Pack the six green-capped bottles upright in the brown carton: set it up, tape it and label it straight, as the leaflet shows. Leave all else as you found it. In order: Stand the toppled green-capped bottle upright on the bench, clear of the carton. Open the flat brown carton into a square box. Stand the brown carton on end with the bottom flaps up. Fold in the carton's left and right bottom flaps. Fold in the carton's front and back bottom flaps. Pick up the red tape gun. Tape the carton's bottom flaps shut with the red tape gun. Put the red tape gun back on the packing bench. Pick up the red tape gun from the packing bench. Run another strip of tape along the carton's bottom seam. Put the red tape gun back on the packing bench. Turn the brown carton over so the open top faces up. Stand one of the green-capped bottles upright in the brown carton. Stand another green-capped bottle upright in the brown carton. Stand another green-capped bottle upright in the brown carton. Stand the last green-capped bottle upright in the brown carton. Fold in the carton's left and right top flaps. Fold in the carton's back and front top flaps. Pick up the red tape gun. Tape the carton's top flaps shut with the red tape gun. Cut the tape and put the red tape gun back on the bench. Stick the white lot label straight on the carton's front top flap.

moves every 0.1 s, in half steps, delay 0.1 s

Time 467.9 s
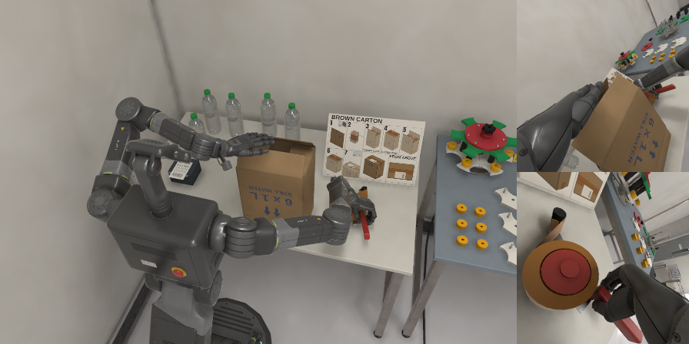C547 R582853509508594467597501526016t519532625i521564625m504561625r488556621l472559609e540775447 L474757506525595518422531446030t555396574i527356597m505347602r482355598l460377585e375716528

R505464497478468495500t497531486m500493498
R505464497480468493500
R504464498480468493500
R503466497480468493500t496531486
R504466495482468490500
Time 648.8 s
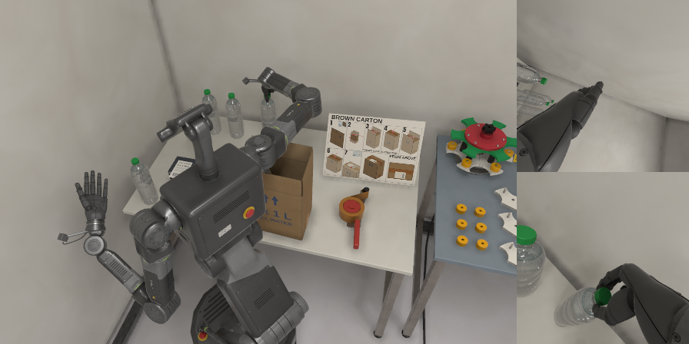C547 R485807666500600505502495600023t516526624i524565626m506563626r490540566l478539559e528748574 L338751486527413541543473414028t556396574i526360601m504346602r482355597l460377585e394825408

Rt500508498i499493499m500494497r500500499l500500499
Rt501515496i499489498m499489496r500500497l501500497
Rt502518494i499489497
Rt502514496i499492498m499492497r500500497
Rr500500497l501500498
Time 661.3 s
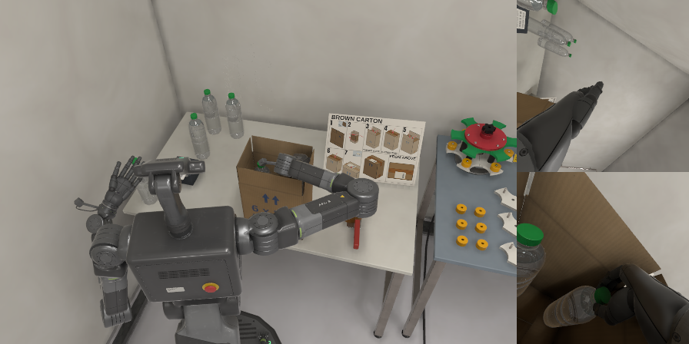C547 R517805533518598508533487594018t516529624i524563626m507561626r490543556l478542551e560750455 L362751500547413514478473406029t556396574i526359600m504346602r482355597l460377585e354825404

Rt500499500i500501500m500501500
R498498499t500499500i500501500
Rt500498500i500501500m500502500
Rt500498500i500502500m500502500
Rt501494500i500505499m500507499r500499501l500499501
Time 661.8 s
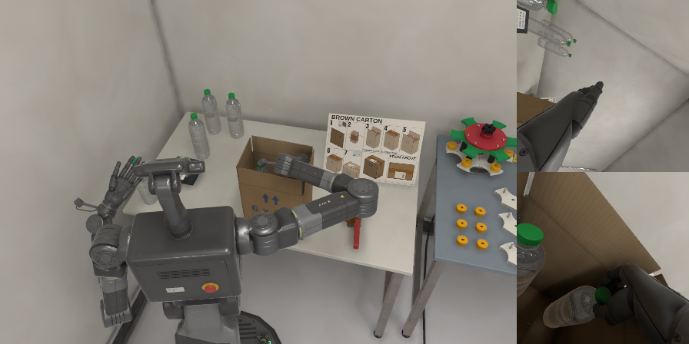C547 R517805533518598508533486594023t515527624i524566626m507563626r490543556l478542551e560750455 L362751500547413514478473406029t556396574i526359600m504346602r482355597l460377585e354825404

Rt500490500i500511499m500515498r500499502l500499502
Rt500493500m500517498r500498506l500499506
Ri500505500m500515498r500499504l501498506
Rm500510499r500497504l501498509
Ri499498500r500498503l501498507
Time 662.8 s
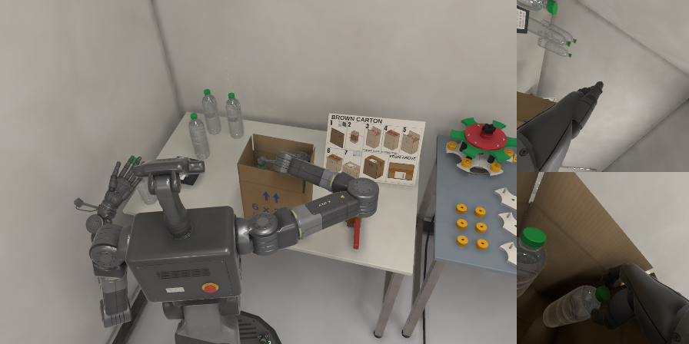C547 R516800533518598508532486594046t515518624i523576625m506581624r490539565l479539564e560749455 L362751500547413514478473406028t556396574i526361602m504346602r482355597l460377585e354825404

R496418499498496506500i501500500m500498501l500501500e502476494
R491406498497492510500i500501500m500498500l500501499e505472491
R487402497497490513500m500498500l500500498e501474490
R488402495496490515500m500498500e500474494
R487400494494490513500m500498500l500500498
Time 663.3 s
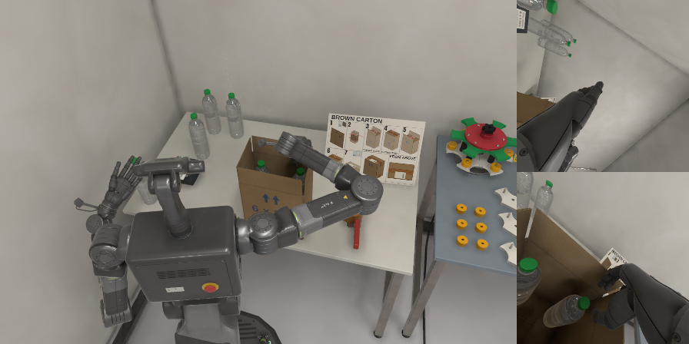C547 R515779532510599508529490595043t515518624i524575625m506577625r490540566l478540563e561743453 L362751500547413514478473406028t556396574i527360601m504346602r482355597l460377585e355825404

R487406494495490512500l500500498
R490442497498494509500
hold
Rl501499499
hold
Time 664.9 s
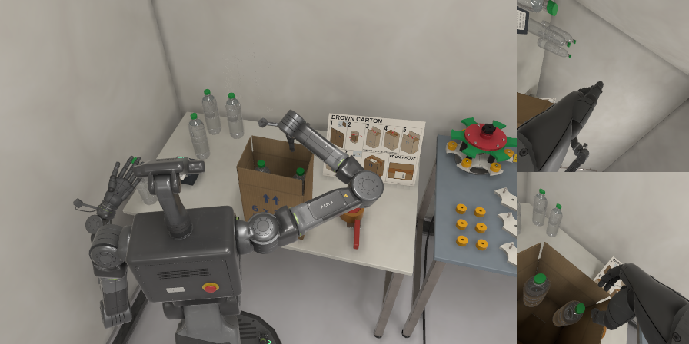C547 R511761533501600505522494597043t515518624i524575625m506576625r490540566l479539560e560739456 L361751499547413514479473406028t556396574i527359601m504346602r482355597l460377585e354825404

B516505547
B520507557
B522508564
B524509570
B525509575
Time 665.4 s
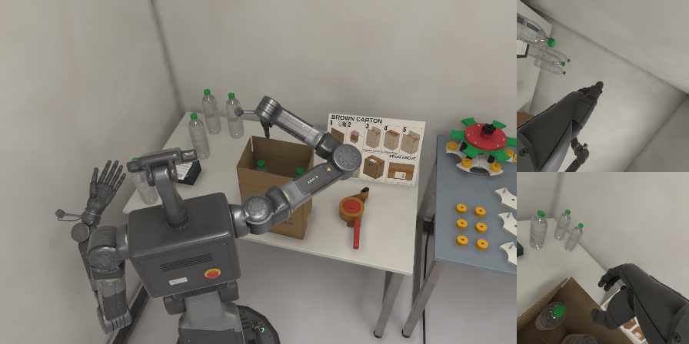C547 R484761555500600505504495600043t515518624i524575625m506576625r490540566l479539560e546739488 L343751494544413523497473404028t556396574i527359601m504346602r482355597l460377585e354825399

B526510577
B526510577
B525510574
B523509570
B522508564
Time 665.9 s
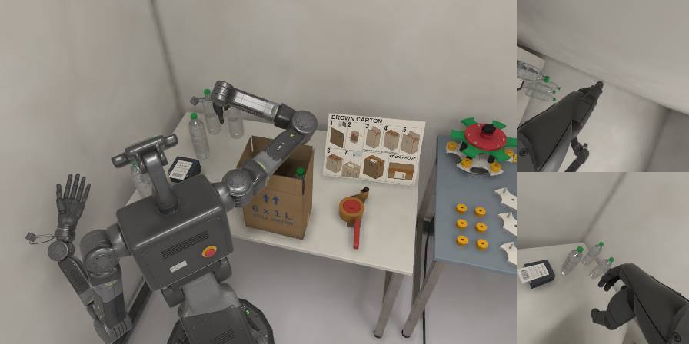C547 R435761578498600505475495597043t515518624i524575625m506576625r490540566l479539560e514739531 L317751480535413535524473407028t556396574i527359601m504346602r482355597l460377585e355825391

B519506556
B515505546
B512504536
B508503524
B504501511
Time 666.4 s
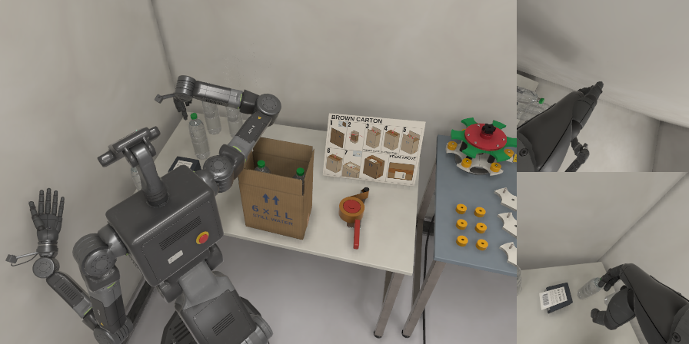C547 R399761585498600504457495590043t515518624i524575625m506576625r490540566l479539560e486739555 L302751466528413541542473413029t556396574i527359600m504346602r482355597l460377585e357825386

hold
hold
hold
hold
hold
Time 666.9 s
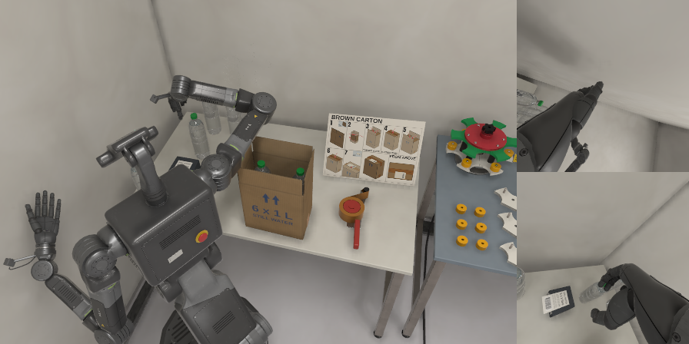C547 R396761585497600505455495589043t515518624i524575625m506576625r490540566l479539560e483739557 L302751464527413541544473414029t556396574i527359600m504346602r482355597l460377585e358825386

R498512540500494500500t500499500i500502500m500502500
R501526579500488500500t500493500i500507500m500507500
R506534599500486500500
R506536599501486498500
R504540598501486498500
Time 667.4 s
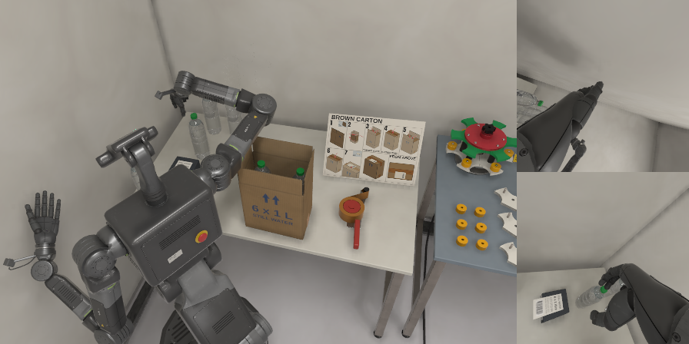C547 R396765598497600504449495586053t515513624i524581625m506581625r490540566l479539560e483741557 L301751464527413541544473414029t556396574i527359600m504346602r482355597l460377585e358825386

R502540593500486500500
R505542593502486501500
R506542592502484501500
R506544592502484501500
R506540586502486501500
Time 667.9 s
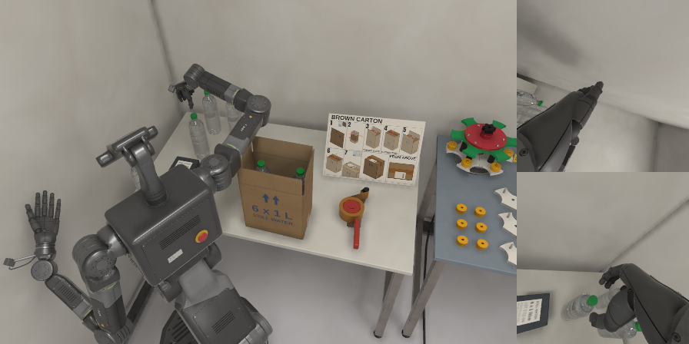C547 R398776623497600503438496578056t515511624i524582625m506582625r490540566l479539560e478744560 L301751464527413541544473414029t556396574i527359600m504346602r482355597l460377585e358825386

R503526555503490500500
R500508518e492496504
hold
hold
hold
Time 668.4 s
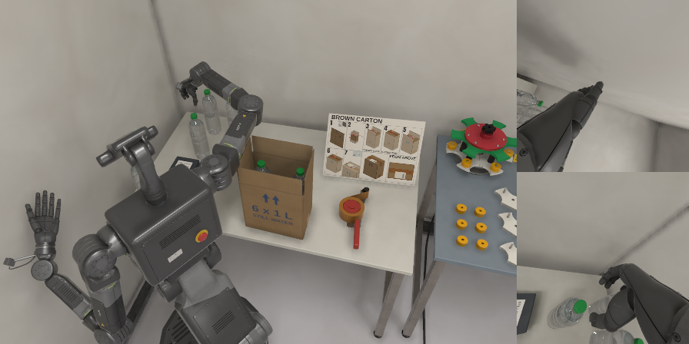C547 R398782635497600504432495573056t515511624i524582625m506582625r490540566l479539560e472745562 L301751464527413541544473414029t556396574i527359600m504346602r482355597l460377585e358825386

hold
hold
R497544497
R498588493
R499600492498500499500
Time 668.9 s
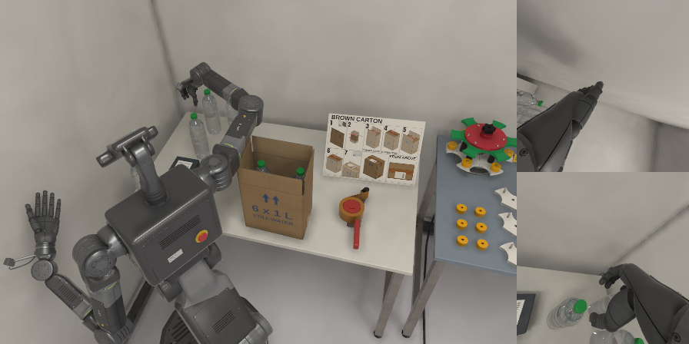C547 R398785635496600504432494574056t515511624i524582625m506582625r490540566l479539560e472746562 L301751464527413541544473414029t556396574i527359600m504346602r482355597l460377585e358825386

R500582494
R498562496
R497548497
R497524497
R498508499
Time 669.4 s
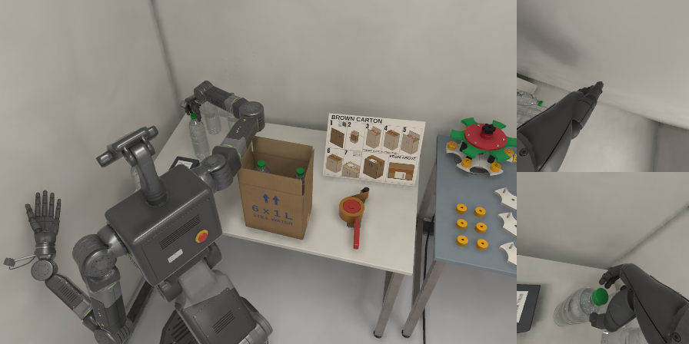C547 R399806634497600504432495574056t515511624i524582625m506582625r490540566l479539560e473752561 L301751464527413541544473414029t556396574i527359600m504346602r482355597l460377585e358825386

hold
Rt500504500i500497500m500497500 Li500500499
Rt500506500i500495500m500495500
Ri500495500m500495500
Rt500504500i500495500m500495500 Li500496495
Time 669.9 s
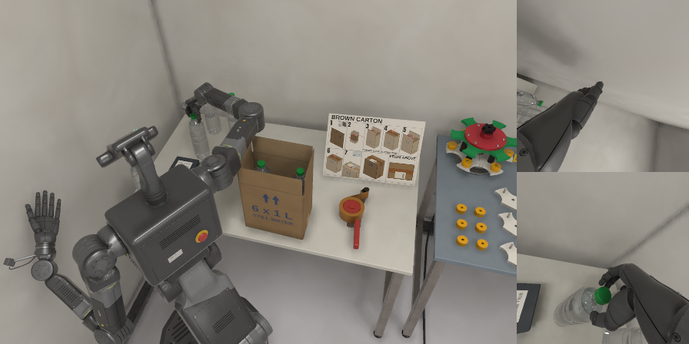C547 R399807634497600504432495574049t515515624i524579625m506579625r490540566l479539560e473753561 L301751464527413541544473414028t556396574i526361602m504346602r482355597l460377585e358825386

Rt500504500i500495500m500495500
Ri500495500m500495500
Rt500503500i500495500m500495500
Rt500503500i500495500m500495500
Rt500503500i500495500m500495500
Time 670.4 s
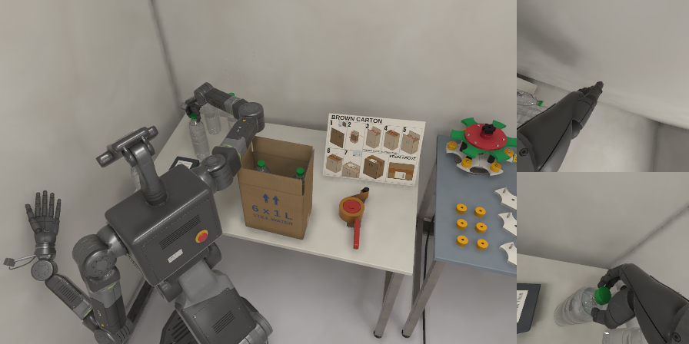C547 R399807634497600504432495574037t515520624i524571625m506572625r490540566l479539560e473753561 L301751464527413541544473414028t556396574i526360601m504346602r482355597l460377585e358825386

Rt500504500i500495500m500495500
Ri500495500m500495500
Rt500504500i500495500m500495500
Rt500504500i500495500m500495500
Rt500504500i500500499m500495500
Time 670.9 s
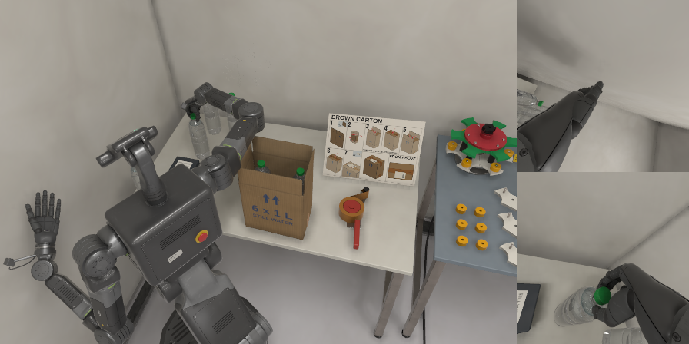C547 R399807634497600504432495574025t515525624i524565626m506564625r490540566l479539560e473753561 L301751464527413541544473414028t556396574i526360601m504346602r482355597l460377585e358825386

Rt500504500i500501500m500495500
Ri500496499m500498499
Rt500510497i499491498m500495497r500500498l500500498
Rt501511497m500494496r500500497l501500497
Rt501513496m500493497
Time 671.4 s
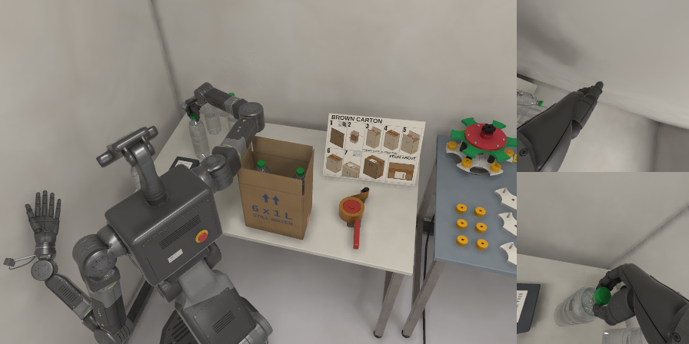C547 R399807635497600504432495574020t515527624i524563625m506562625r490540565l479539559e473753561 L301751464527413541544473414028t556396574i526359601m504346602r482355597l460377585e358825386

Rt501514496i499493498r500500497l501501497
Rr500500497
Rt501513497l500500498
Ri498492498r500500497l500500498
R498496496
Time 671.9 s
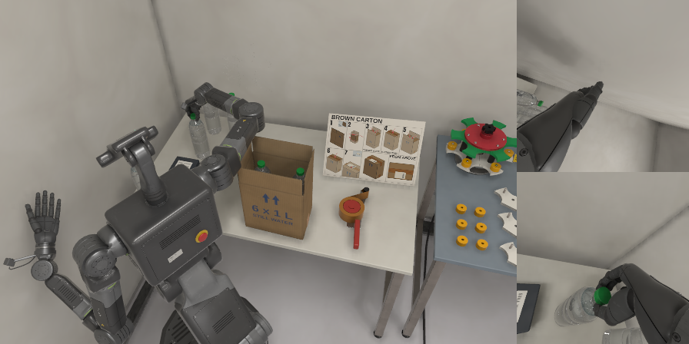C547 R399807635497600504432495574020t515528624i524563625m506562625r490540561l479540555e473753561 L301751464527413541544473414028t556396574i526359601m504346602r482355597l460377585e358825386

R500486497r500501497l500501498
R498474499t502513496l500501498
R498456499t502514496
R496434499t502517495i499490497m499493497r499501499l500501498
R497410497t502519494i498489496m499492496r499501499e503470500
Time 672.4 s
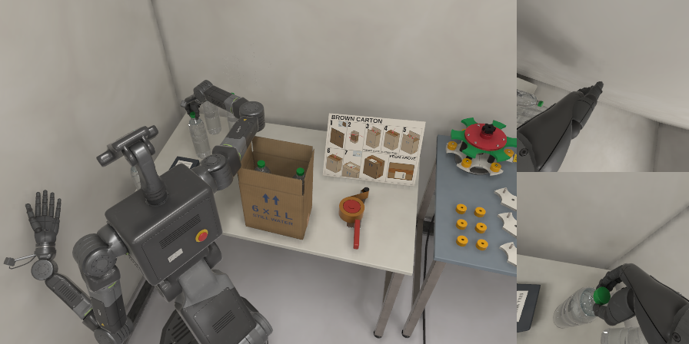C547 R399803635497600503432496574019t515528624i524564626m506560625r491541557l479541552e473752561 L301751465527413542544473414028t556396574i526359601m504346602r482355597l460377585e358825386

R498400496i498488496
R498392496t502519494r500501499
R498388496m500493497
R500382497
R500382497
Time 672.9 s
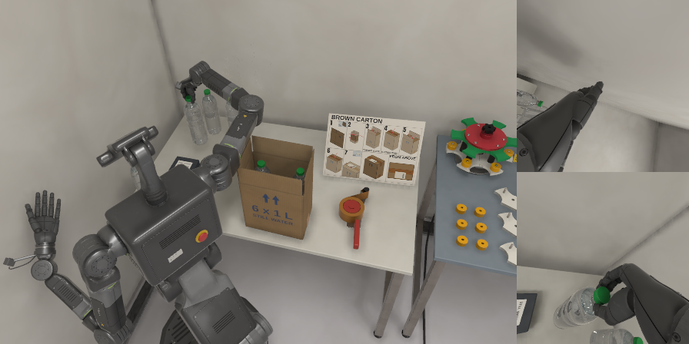C547 R398778635497600504432495574018t515528624i524563626m506560625r490542556l478542551e472745562 L301751464527413541544473414028t556396574i526359601m504346602r482355597l460377585e357825386

R498382496e474458507
R498384496e469454505
R498380496e465450504
R500382494e461448503
R499384492
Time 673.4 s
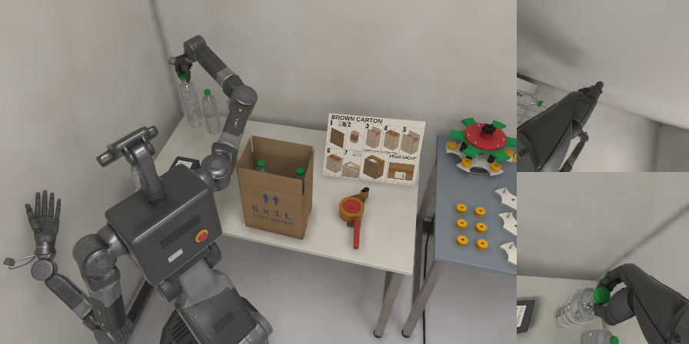C547 R398750635497600503432495574018t515528624i524563626m506559625r490542556l478542551e466735563 L301751464527413541544473414028t556396574i526359600m504346602r482355597l460377585e358825386

R502392486
R505398475
R510404464
R514414452
R517422439
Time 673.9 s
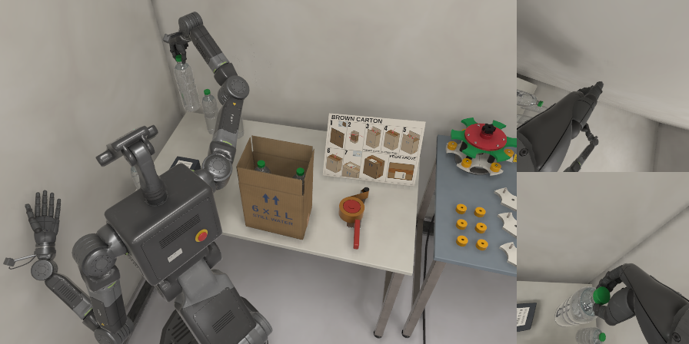C547 R400725630497600504432495574018t515528624i524563626m506559625r490542556l478542551e458723562 L301751464527413541544473414029t556396574i526359600m504346602r482355597l460377585e358825386

R522434427e535482483
R523442417
R523454417
R520462423
R518472432
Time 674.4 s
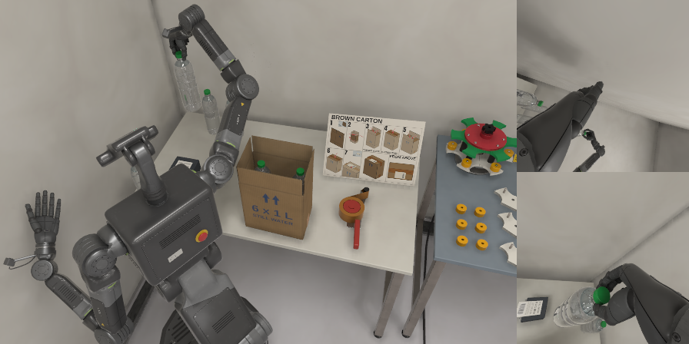C547 R406712611497600504433495574018t515528624i524563626m506559625r490542556l478542551e467719559 L301751464527413541544473414029t556396574i526359600m504346602r482355597l460377585e358825386

R515474445
R509480458
R506484468
R503488481m500494498r500501500
hold
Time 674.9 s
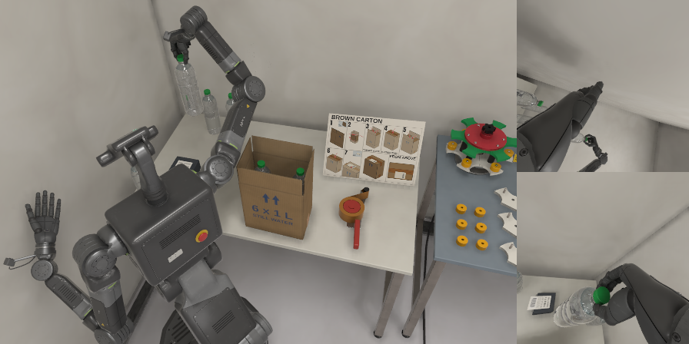C547 R410708600497600504433495574018t515528624i524563626m506559625r490542556l478542551e472720557 L301751464527413541544473414029t556396574i526359600m504346602r482355597l460377585e358825386

hold
hold
hold
hold
R498490493
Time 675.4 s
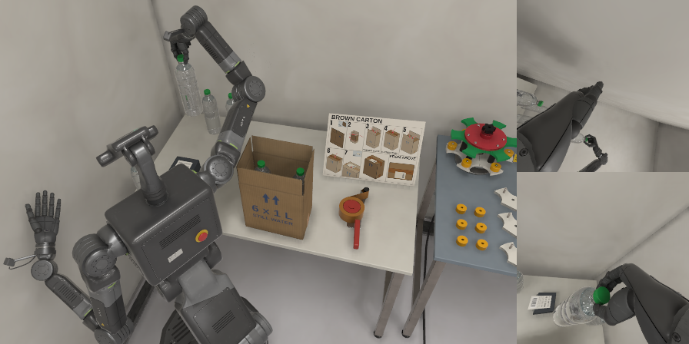C547 R410708600497600504432495574018t515528624i524564626m506559625r490543556l478542551e473720557 L301751464527413541544473414029t556396574i526359600m504346602r482355597l460377585e358825386

hold
hold
hold
hold
hold
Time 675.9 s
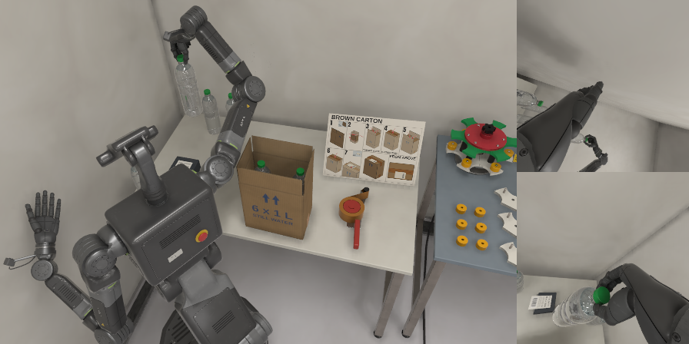C547 R410708599497600504432495574018t515528624i524564626m506559625r490543556l478542551e473719557 L301751464527413541544473414029t556396574i526359600m504346602r482355597l460377585e358825386

hold
hold
hold
hold
B499500497
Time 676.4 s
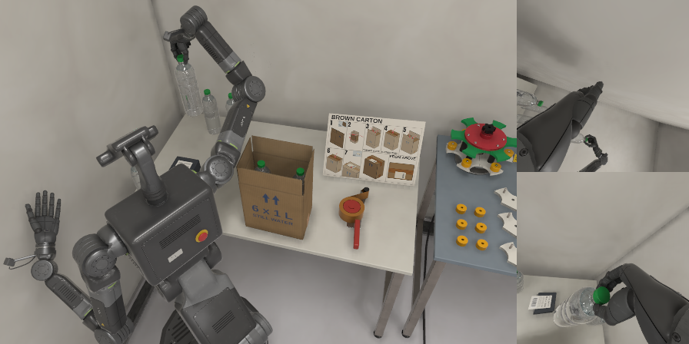C547 R410708599497600504432495574018t515528624i524564626m506559625r490543556l478542551e473719557 L301751464527413541544473414029t556396574i526359600m504346602r482355597l460377585e358825386

B497501489
B493503476
B489505463
B486507452
Li500500499 B484508443
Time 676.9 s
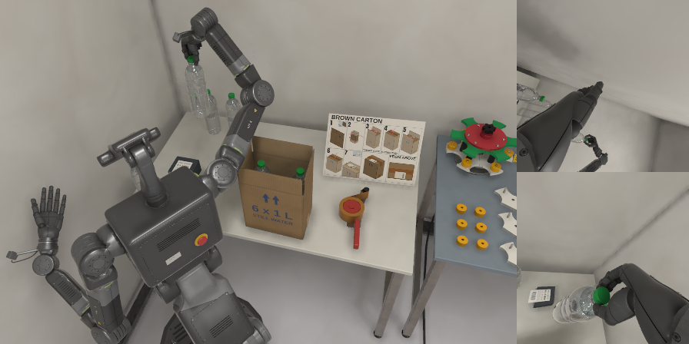C547 R423708596497600504439495579018t515528624i524564626m506559625r490543556l478542551e481719550 L304751470530413539536473411029t556396574i526359600m504346602r482355597l460377585e355825387

Rt501519494i498487496m500495497 B481509436
B480510430
Li501496495 B479511426
B478511423
B478511424
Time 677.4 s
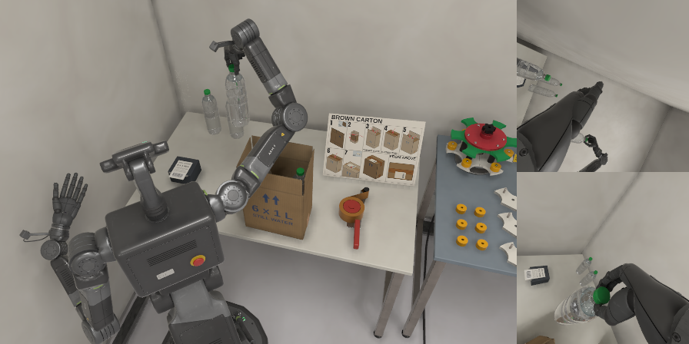C547 R465708574498600504461495592018t514528624i524563626m506560625r490543556l478542551e507719517 L317751483539413530512473405028t556396574i526361602m504346602r482355597l460377585e345825390

B479511426
Li500497496 B481510431
Rt504519494i498487495 B482509437
B485507446
B488506456
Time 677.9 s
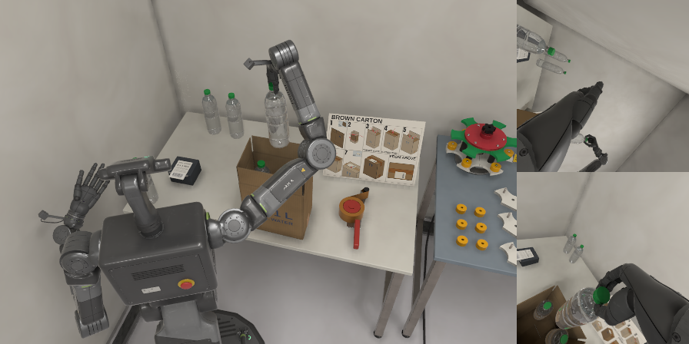C547 R499708542499600505486495599018t514529624i524563626m506560625r490543556l478542551e526719476 L333751493546413518487473405028t556396574i526360601m504346602r482355597l460377585e336825396

B491505467
B494503480
B497501492
hold
hold
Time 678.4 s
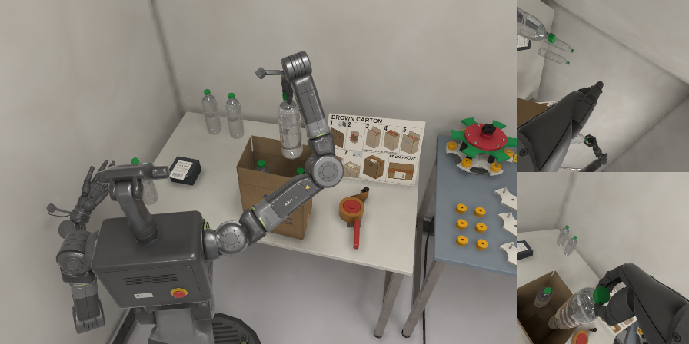C547 R508708530500600505495495600018t515529624i525563625m506560625r490543556l478542551e530719458 L339751495547413514479473406028t556396574i526360601m504346602r482355597l460377585e332825400

hold
hold
hold
hold
hold
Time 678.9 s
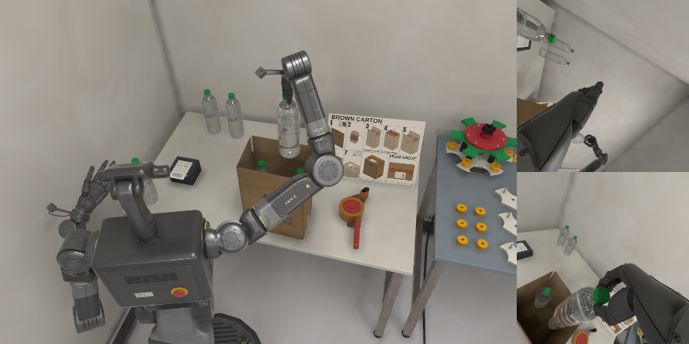C547 R508708531500600505495495600018t515529624i525563625m506560625r490543556l478542551e530719458 L338751496547413515479473406028t556396574i526359601m504346602r482355597l460377585e332825399

hold
hold
hold
R490490502
R485490506500502500500
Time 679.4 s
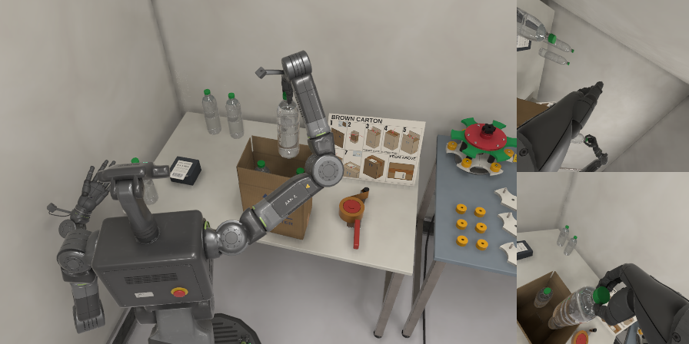C547 R508708531500600505495495600018t515529624i525563625m506560625r490543556l478542551e530719458 L339751496547413515479473406028t556396574i526359601m504346602r482355597l460377585e332825399

R478492510500504500500t504519494i497486495m500495498
R473492514500506500500
R470490517
R470490517501504498500
R470490514503506500500
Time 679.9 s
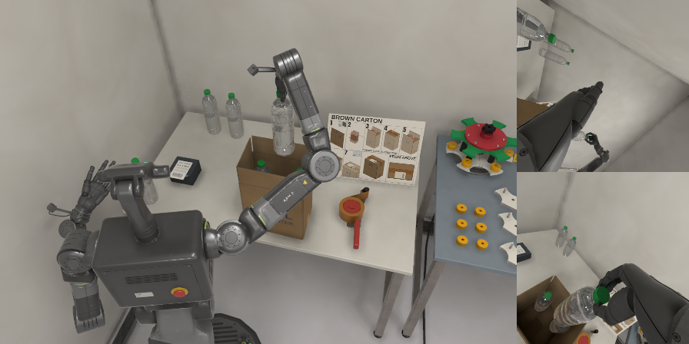C547 R502708535500600505498495600018t516528624i524563625m506559625r490543556l478542551e527718461 L339751496547413515479473406028t556396574i526359601m504346602r482355597l460377585e332825399

R471490512
R478490510500504500500
R484492507
Rm500496499
hold
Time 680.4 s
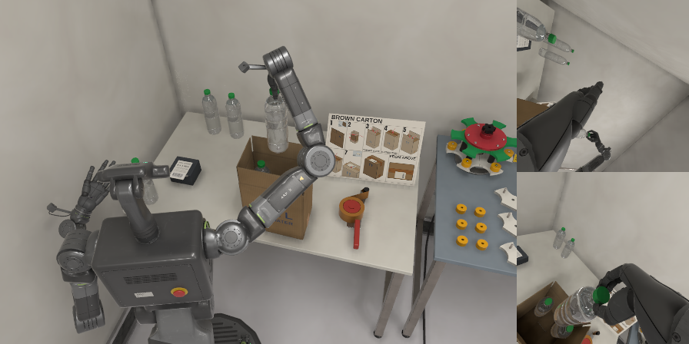C547 R497708538500600505502495600018t516528624i524564625m506559625r490543556l478542551e524717465 L339751496547413515479473406028t556396574i526359601m504346602r482355597l460377585e332825399

hold
hold
hold
hold
hold
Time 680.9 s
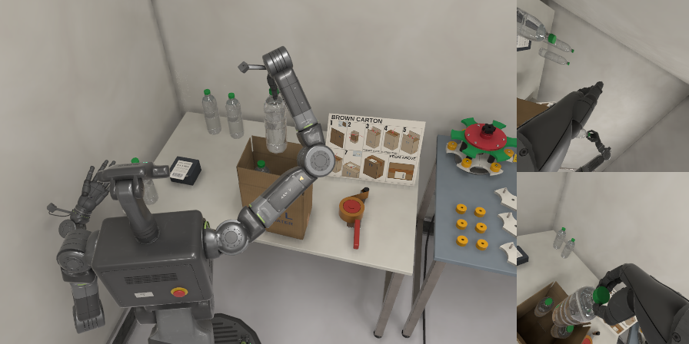C547 R497708538500600505502495600018t516528624i524564625m506559625r490543556l478542551e524717465 L339751496547413515479473406028t556396574i526359601m504346602r482355597l460377585e332825399

hold
hold
R495510496500502500500
R495534496500504500500
R497562500500508500500
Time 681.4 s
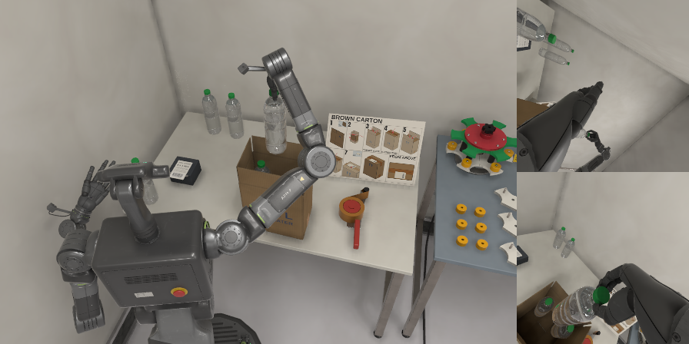C547 R497711538501600505503495600018t516528624i524564625m506559625r490543556l478542551e525717464 L338751496547413515479473406029t556396574i526359600m504346602r482355597l460377585e332825399

R500578503502510501500
R500588506500512500500e528542476
R499590507500512500500e526536472
R498588506500512500500
R499586504502514501500
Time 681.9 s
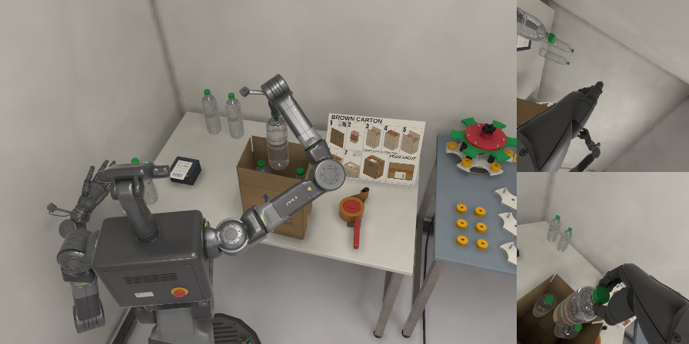C547 R498735540501600505512495599018t516528624i524564625m506559625r490543556l478542551e532728459 L339751496547413515479473406029t556396574i526359600m504346602r482355597l460377585e332825399

R499588504502514501500
R499588502503512500500
R497590500503512500500
R498588499503514500500
R500588497503514500500t501519494
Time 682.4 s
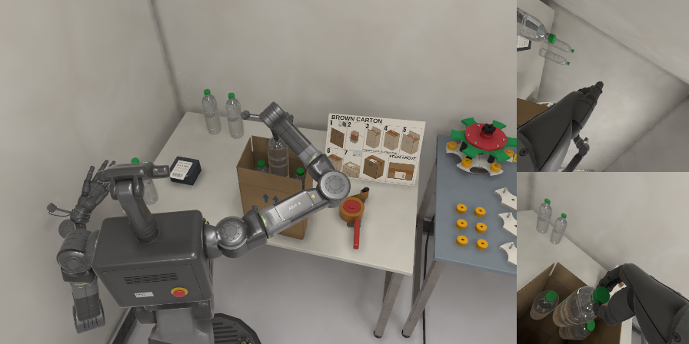C547 R498761541502600507524493597018t516528624i524564625m506559625r490543556l478542551e536738454 L339751496547413515479473406029t556396574i526359600m504346602r482355597l460377585e332825399

R497588497503510500500
R497588497504508498500e506520487
R497588497504506498500e505516488
R497582497506502500500e503516490
R497576497e501516496
